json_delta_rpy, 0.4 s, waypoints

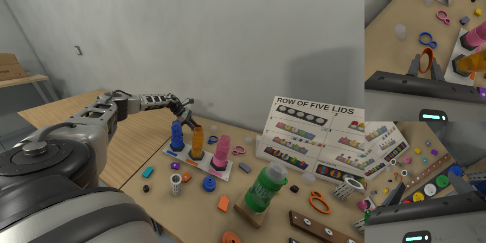R 461 -359 1109, 49 -9 -87, -17 -99 0, 110. L 552 393 870, 36 -61 -71, -86 -51 0, 27. Base. Head 44 33. Camera 103 62 1276, 60 58 -55, 70 -71 0

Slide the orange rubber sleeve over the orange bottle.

{"left": {"position": {"x": -4.4, "y": -35.3, "z": 94.5}, "rotation": {"roll": 0.2, "pitch": 0.0, "yaw": 9.5}, "grip": 0.00}}
